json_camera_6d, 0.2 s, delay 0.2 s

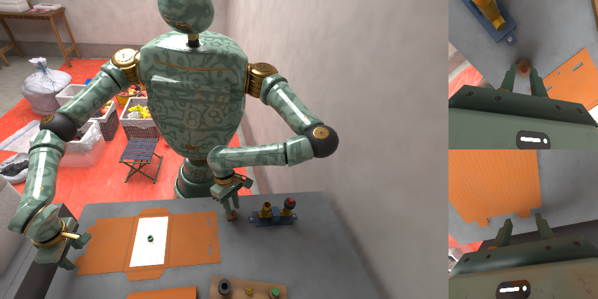R -440 311 622, -5 74 67, 11 67 -74, 48. L 29 208 755, 19 87 46, -70 45 -56, 29. Base. Camera 709, 6 -74 -67
{"right": {"position": [-0.440, 0.311, 0.622], "rotation": [0.993, -0.033, 0.118, 0.109, 0.667, -0.737], "gripper": 0.048}, "left": {"position": [0.029, 0.208, 0.755], "rotation": [0.689, 0.214, -0.693, -0.698, 0.452, -0.555], "gripper": 0.029}, "base": [0.000, 0.000, 0.000]}

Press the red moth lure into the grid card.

{"right": {"position": [-0.440, 0.311, 0.622], "rotation": [0.993, -0.033, 0.117, 0.109, 0.667, -0.737], "gripper": 0.048}, "left": {"position": [0.027, 0.218, 0.760], "rotation": [0.687, 0.215, -0.694, -0.701, 0.450, -0.553], "gripper": 0.029}, "base": [0.000, 0.000, 0.000]}
